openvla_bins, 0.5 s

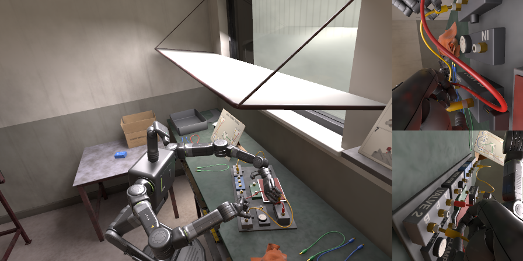R 270 420 1232, 81 48 33, -12 -41 90, 0, tips 17 36 106, 19 57 108, 6 45 63, -10 42 56, -22 41 51. L 446 370 1291, 72 68 -13, 53 -42 74, 13, tips 17 -27 107, 17 -67 108, 6 -44 74, -9 -41 66, -21 -39 59. Base. Camera 1025, -13 -90 -42

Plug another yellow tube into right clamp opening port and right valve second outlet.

123 130 129 128 128 128 0 128 128 128 128 128 128 128 128 128 128 128 128 128 128 128 128 128 128 128 128 128 35 128 128 128 128 128 128 128 128 128 127 129 128 128 128 128 128 128 128
